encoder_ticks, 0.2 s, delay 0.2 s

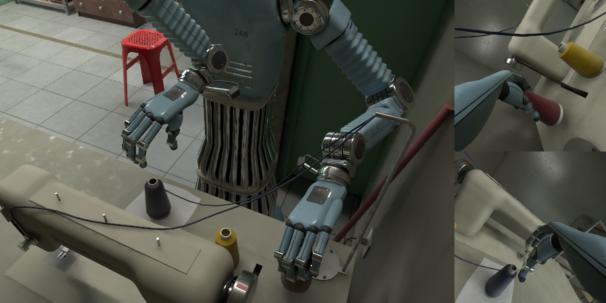R joints 121 20 -118 134 -129 97 -22, 434 -13 198, 22 -9 -97, 95 -21 24, 83, tips 16 40 127, 25 139 127, 6 139 127, -11 140 123, -28 143 106. L joints -7 50 1 119 25 -39 6, 502 350 109, 31 27 -91, -93 28 -24, 47, tips 16 -58 128, 24 -122 128, 6 -121 128, -11 -116 122, -28 -120 106. Torso joints 427. Camera 861 355 701, -67 -31 -68, -43 90 1
3421,2271,708,3569,585,3148,1800,83,16,40,127,25,139,127,6,139,127,-11,140,123,-28,143,106,1966,2617,2065,3403,2330,1604,2121,47,16,-58,128,24,-122,128,6,-121,128,-11,-116,122,-28,-120,106,427

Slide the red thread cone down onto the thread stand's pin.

3421,2271,708,3570,585,3149,1801,83,16,38,127,25,139,128,6,140,127,-11,140,123,-28,142,107,1853,2733,2213,3512,2461,1579,2146,32,17,-65,128,24,-115,128,6,-118,127,-11,-116,122,-28,-119,106,427
